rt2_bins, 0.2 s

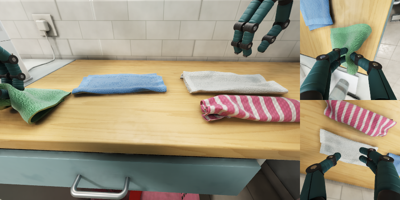R 514 -243 1004, 6 0 -100, -33 94 -2, 45, tips 0 -31 145, 12 31 147, -12 31 147. L 416 281 945, 34 3 -94, -94 5 -34, 4, tips 0 8 145, 12 -13 147, -12 -13 147. Base. Head 0 33. Camera 197 0 1062, 84 0 -54, 0 -100 0

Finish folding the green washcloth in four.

0 128 128 128 128 128 128 164 128 128 128 128 128 128 128 128 128 119 128 120 127 126 128 255 128 128 128 128 128 128 128 128 128 128 128 128 128 128
